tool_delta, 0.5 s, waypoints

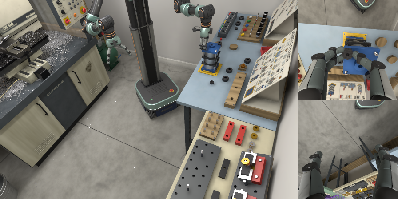R -315 769 1083, 7 99 -10, 91 -2 42, 126, tips 0 -75 146, 12 74 147, -12 74 147. L 246 820 1157, 0 100 0, 47 0 88, 18, tips 0 18 145, 12 -17 146, -12 -17 146. Base. Camera 1866, -11 74 66, 99 15 0

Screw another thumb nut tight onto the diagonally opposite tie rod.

R500500500500500500500 L498498500500500630485t500487495i500510497m500510497 B500500500
